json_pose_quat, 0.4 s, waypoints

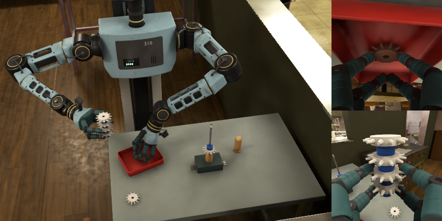R 505 -170 271, 71 70 -3, 70 -71 -1, 40, tips 19 -28 130, 19 28 130, -19 17 130, -19 -18 131. L 427 -58 30, 20 -49 -85, 93 38 0, 34, tips 19 24 131, 19 -26 132, -19 -5 129, -19 8 129. Base. Camera 1501 -85 1200, -75 10 -66, 16 99 -3
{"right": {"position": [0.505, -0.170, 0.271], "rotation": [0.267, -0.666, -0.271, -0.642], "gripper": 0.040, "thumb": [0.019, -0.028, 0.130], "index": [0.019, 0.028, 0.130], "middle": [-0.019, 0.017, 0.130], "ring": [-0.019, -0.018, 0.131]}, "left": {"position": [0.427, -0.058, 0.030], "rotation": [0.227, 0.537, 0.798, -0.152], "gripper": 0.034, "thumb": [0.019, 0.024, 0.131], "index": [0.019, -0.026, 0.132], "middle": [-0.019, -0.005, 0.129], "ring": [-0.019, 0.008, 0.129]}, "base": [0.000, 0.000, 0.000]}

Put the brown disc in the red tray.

{"right": {"gripper": 0.025, "thumb": [0.018, -0.013, 0.126], "index": [0.020, 0.001, 0.121], "middle": [-0.018, 0.002, 0.124], "ring": [-0.018, -0.003, 0.125]}, "left": {"position": [0.428, -0.058, 0.044], "gripper": 0.060, "thumb": [0.019, 0.042, 0.131], "index": [0.019, -0.043, 0.131], "middle": [-0.019, -0.031, 0.130], "ring": [-0.019, 0.033, 0.130]}}
